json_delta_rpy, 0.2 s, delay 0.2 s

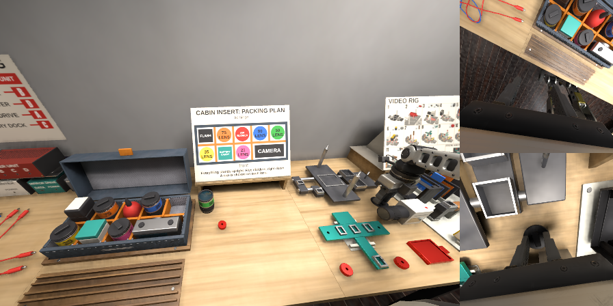R 285 -714 23, 0 0 -100, -15 -99 0, 28. L 331 350 273, 0 0 -100, 0 -100 0, 62. Base. Head -20 34. Camera 123 -30 507, 77 -28 -57, -34 -94 0

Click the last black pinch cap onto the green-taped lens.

{"right": {"grip": 0.00}}
